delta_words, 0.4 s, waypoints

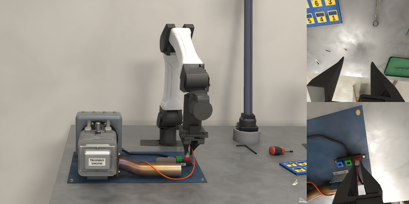R 126 499 1445, 0 100 1, 100 0 8, 13. L 670 437 1342, 0 100 6, 100 0 2, 75. Camera 547, 1 23 97, 100 -3 0

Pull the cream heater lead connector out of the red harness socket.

R left 1 up 3 tipaway 0 close 9
